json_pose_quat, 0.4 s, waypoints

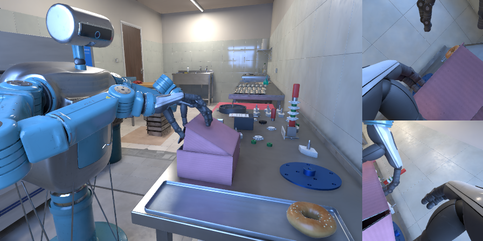R 561 -81 212, 61 28 -74, 52 56 65, 89, tips 16 -5 125, 21 99 125, 4 99 125. L 560 66 155, 34 -12 -93, -88 32 -36, 76, tips 15 2 123, 22 -91 125, 4 -87 125. Base. Camera 666 -702 380, -21 94 -26, 98 21 -2
{"right": {"position": [0.561, -0.081, 0.212], "rotation": [0.239, 0.382, 0.850, 0.272], "gripper": 0.089, "thumb": [0.016, -0.005, 0.125], "index": [0.021, 0.099, 0.125], "middle": [0.004, 0.099, 0.125]}, "left": {"position": [0.560, 0.066, 0.155], "rotation": [0.104, -0.566, 0.804, -0.149], "gripper": 0.076, "thumb": [0.015, 0.002, 0.123], "index": [0.022, -0.091, 0.125], "middle": [0.004, -0.087, 0.125]}, "base": [0.000, 0.000, 0.000]}

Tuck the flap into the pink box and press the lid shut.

{"right": {"position": [0.561, -0.114, 0.235], "thumb": [0.015, -0.006, 0.125]}, "left": {"position": [0.552, 0.067, 0.136], "rotation": [0.115, -0.565, 0.800, -0.164], "gripper": 0.052, "thumb": [0.015, -0.011, 0.124], "index": [0.021, -0.083, 0.126], "middle": [0.004, -0.085, 0.125]}}
